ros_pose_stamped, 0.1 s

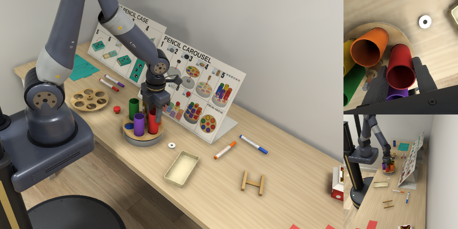R 368 -169 126, -1 0 -100, -10 -99 0, 38. Base. Camera -305 -831 907, 59 50 -63, 69 -72 7
pose: {position: {x: 0.3679, y: -0.1694, z: 0.1258}, orientation: {x: 0.999, y: -0.050, z: -0.003, w: 0.001}}
gripper: {position: 0.0379}
base: {forward: 0.0000, left: 0.0000, turn_left: 0.000}

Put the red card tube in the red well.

pose: {position: {x: 0.3676, y: -0.1694, z: 0.1203}, orientation: {x: 0.999, y: -0.050, z: -0.003, w: 0.001}}
gripper: {position: 0.0350}
base: {forward: 0.0001, left: 0.0001, turn_left: 0.000}
